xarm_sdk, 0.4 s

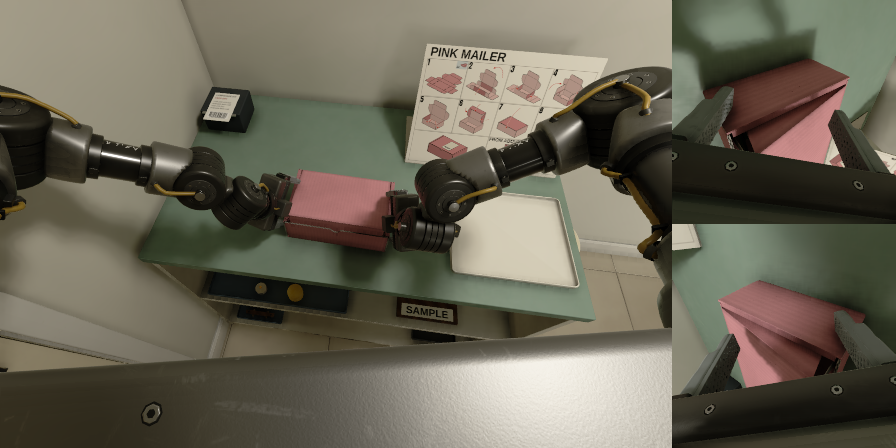R 491 -159 87, 61 6 -79, -79 -4 -61, 96. L 549 85 87, 52 -30 -80, 69 -40 60, 96. Base. Camera 116 -4 730, 49 -3 -87, -6 -100 0
right.set_servo_cartesian([491.3, -159.3, 87.2, -142.6, 1.4, -86.1])
right.set_gripper_position(740)
left.set_servo_cartesian([549.3, 84.8, 86.9, 142.9, -0.1, 60.3])
left.set_gripper_position(745)
base.move(0.0, 0.0, 0.0)

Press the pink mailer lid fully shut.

right.set_servo_cartesian([494.7, -156.0, 101.9, -149.7, 3.9, -86.2])
left.set_servo_cartesian([551.2, 81.0, 100.7, 150.4, 2.6, 60.3])
base.move(-0.1, 0.0, 0.0)
